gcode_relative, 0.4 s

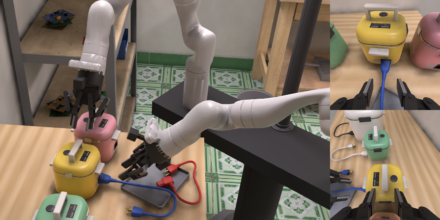R 645 -318 193, 58 29 -76, 45 -89 0, 36. L 613 -174 79, 42 -59 -69, -83 -56 -2, 45. Camera 1289 468 979, -64 -49 -59, -63 77 4

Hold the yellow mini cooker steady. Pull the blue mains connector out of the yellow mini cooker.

T1 G91 G1 X10.4 Y5.7 Z-1.0 A0.7 B-0.7 C0.4 S35.8
T2 G91 G1 X15.7 Y-14.3 Z-0.9 A-0.3 B1.0 C-5.0 S44.8
